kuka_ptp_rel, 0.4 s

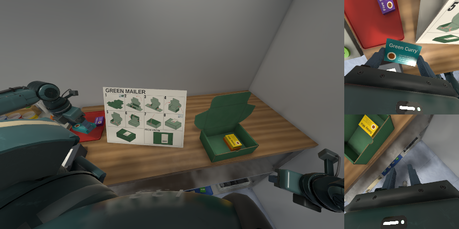R joints 16 36 -22 139 32 -108 39, 385 -205 143, 44 5 -90, 10 -99 0, 32. L joints 87 119 -97 108 87 -72 2, 233 592 143, 13 4 -99, 21 -98 -1, 84. Torso joints 442. Base. Head 28 42. Camera 103 39 557, 66 35 -67, 47 -88 0

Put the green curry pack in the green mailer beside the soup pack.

R: PTP_REL {A1 -0.16, A2 0.05, A3 -0.04, A4 -0.03, A5 -0.11, A6 0.19, A7 -0.02}
L: PTP_REL {A1 -0.45, A2 -4.40, A3 2.86, A4 13.81, A5 -1.94, A6 -4.39, A7 9.10}
L: GRIP(81.9)
SET_torso({t1 0.9})
